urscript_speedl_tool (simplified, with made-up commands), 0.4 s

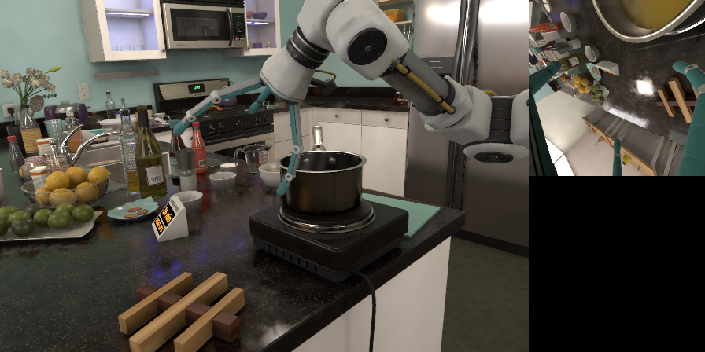R -56 135 668, -55 72 43, -20 38 -90, 175, tips 0 -114 188, 99 57 188, -98 57 188. Base. Camera 371, -2 28 96, 100 5 0

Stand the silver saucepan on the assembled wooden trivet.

speedl(in_tool([0.115, -0.125, -0.038, -0.20, 0.47, 0.92]), a=5)
rq_move(0)
set_thumb([0.000, 0.000, 0.000])
set_index([0.000, 0.000, 0.000])
set_middle([0.000, 0.000, 0.000])
set_base([0.000, 0.000, 0.000])
